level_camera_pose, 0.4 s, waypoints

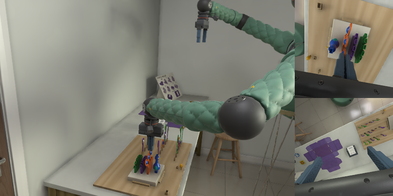R 342 24 1498, 0 100 0, -49 0 -87, 110. L 31 527 1009, 0 100 0, -95 0 31, 2. Camera 688, 1 26 96, 100 -3 0
R585506625500600500451500413110 L508632502500600500405500531002

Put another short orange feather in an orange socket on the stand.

R586506625500600500451500413110 L508632502499600500405499531019
